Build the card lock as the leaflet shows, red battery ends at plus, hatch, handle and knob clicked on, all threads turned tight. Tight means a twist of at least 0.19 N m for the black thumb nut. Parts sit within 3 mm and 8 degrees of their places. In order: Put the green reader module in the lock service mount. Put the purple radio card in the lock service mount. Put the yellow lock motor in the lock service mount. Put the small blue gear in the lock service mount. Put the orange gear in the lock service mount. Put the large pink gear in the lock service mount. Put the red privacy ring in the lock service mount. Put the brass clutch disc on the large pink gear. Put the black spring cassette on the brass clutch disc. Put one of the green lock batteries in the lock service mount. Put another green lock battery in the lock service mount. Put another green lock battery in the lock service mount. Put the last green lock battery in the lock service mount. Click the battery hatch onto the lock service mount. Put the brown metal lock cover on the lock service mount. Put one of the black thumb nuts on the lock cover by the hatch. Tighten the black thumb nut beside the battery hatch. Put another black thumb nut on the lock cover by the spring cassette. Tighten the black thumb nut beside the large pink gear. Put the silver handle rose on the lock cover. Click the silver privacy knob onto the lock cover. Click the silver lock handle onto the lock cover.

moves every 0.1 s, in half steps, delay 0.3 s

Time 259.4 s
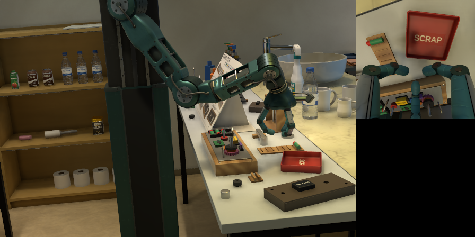C515 R581616611499600500436499423032t500475637i521512636m479512637e509577617

R562514578502476499500
R545522556499484498500
R526528533499492498500
R510526513502496499500
R502518503
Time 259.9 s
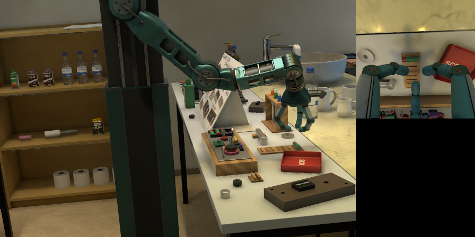C515 R599620632499600500455500411032t500475637i521512636m479512637e524566625

R500510497
hold
hold
hold
hold
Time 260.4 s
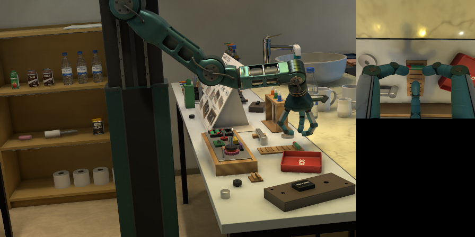C515 R601625635500600500457500410032t500475637i521512636m479512637e528562627

R500518500499502498500
R501538502499504498500
R500544503
R501536502500502500500
R500526500
R500518500
